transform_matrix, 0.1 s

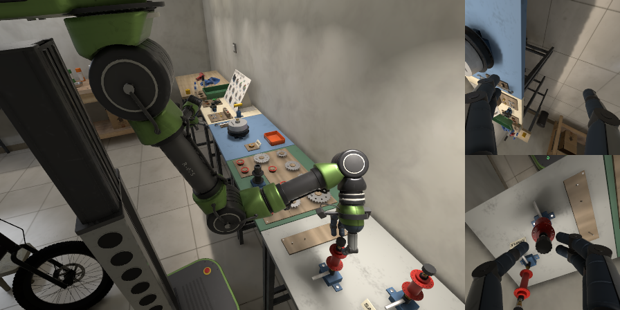R 477 -417 1026, 0 0 -100, 49 87 0, 42, tips 0 -30 145, 12 29 146, -12 28 147. L 377 609 954, 33 34 -88, -94 6 -33, 126, tips 0 75 145, 12 -74 147, -12 -74 147. Camera 60 -650 1620, 33 76 -56, 89 -44 -8
right matrix: -0.873 0.487 0.000 0.477 0.487 0.873 0.000 -0.417 0.000 0.000 -1.000 1.026; gripper: 0.042; thumb: 0.000 -0.030 0.145; index: 0.012 0.029 0.146; middle: -0.012 0.028 0.147
left matrix: 0.061 -0.941 0.332 0.377 -0.937 0.061 0.343 0.609 -0.343 -0.332 -0.878 0.954; gripper: 0.126; thumb: 0.000 0.075 0.145; index: 0.012 -0.074 0.147; middle: -0.012 -0.074 0.147

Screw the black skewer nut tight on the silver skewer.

right matrix: -0.882 0.472 -0.001 0.477 0.472 0.882 0.000 -0.417 0.001 -0.001 -1.000 1.047; index: 0.012 0.030 0.146; middle: -0.012 0.029 0.147
left matrix: 0.061 -0.941 0.333 0.377 -0.937 0.061 0.344 0.609 -0.344 -0.333 -0.878 0.954
